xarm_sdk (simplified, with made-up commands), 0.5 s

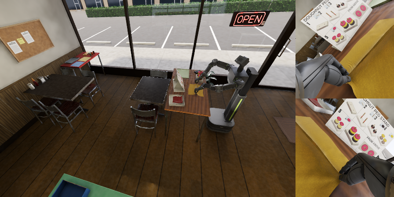R 557 -183 47, 0 0 -100, 100 10 0, 0, tips 12 32 104, 19 43 106, 4 42 106, -10 38 102, -23 40 92. L 570 100 48, 1 -1 -100, -98 18 -1, 0, tips 13 -32 105, 15 -43 106, 2 -41 106, -11 -38 102, -23 -40 92. Base. Camera 851 1844 1401, 24 -71 -67, -96 -26 -6
right.set_servo_cartesian([557.2, -182.8, 47.2, 179.8, -0.2, 95.7])
right.set_gripper_position(0)
right.move_thumb(12.5, 32.3, 104.4)
right.move_index(18.6, 42.6, 105.6)
right.move_middle(4.1, 42.3, 105.8)
right.move_ring(-10.2, 38.1, 102.1)
right.move_little(-23.2, 39.8, 91.6)
left.set_servo_cartesian([569.5, 100.2, 47.8, -179.6, -0.2, -100.2])
left.set_gripper_position(0)
left.move_thumb(13.2, -31.8, 105.0)
left.move_index(15.2, -43.3, 105.7)
left.move_middle(2.5, -40.8, 105.6)
left.move_ring(-10.6, -38.4, 102.3)
left.move_little(-22.8, -39.9, 91.8)
base.move(0.0, 0.0, 0.0)

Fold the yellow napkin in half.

right.set_servo_cartesian([557.3, -182.9, 62.3, 180.0, -0.3, 95.7])
right.move_thumb(14.3, 49.0, 97.8)
right.move_index(16.7, 32.7, 101.0)
right.move_middle(4.3, 36.5, 102.6)
right.move_ring(-10.2, 37.6, 102.5)
right.move_little(-23.4, 40.5, 91.6)
left.set_servo_cartesian([569.7, 100.0, 64.0, -179.7, -0.3, -100.2])
left.move_thumb(14.7, -50.9, 97.2)
left.move_index(16.1, -30.9, 101.4)
left.move_middle(3.4, -36.3, 103.3)
left.move_ring(-10.6, -38.6, 102.3)
left.move_little(-22.7, -40.6, 91.8)
